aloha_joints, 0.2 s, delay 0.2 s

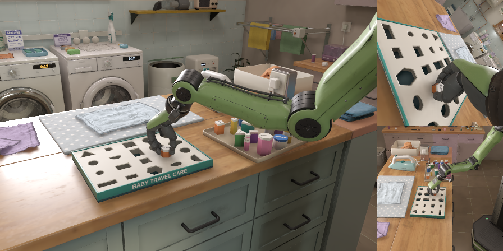R joints 23 17 80 -75 9, 579 -341 43, -15 -16 -98, 95 -28 -10, 22, tips 15 27 125, 24 65 126, 6 65 125, -10 42 56. Torso joints 813. Base. Camera 338 451 467, 20 -90 -39, -97 -22 2
[0.400, 0.303, 1.397, -1.308, 0.161, 0.23, 0.015, 0.027, 0.125, 0.024, 0.065, 0.126, 0.006, 0.065, 0.125, -0.010, 0.042, 0.056, 0.813, 0.000, 0.000, 0.000]

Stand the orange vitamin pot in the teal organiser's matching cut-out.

[0.409, 0.310, 1.445, -1.366, 0.156, 0.34, 0.015, 0.023, 0.125, 0.024, 0.070, 0.126, 0.006, 0.070, 0.125, -0.010, 0.041, 0.060, 0.813, 0.000, 0.000, 0.000]
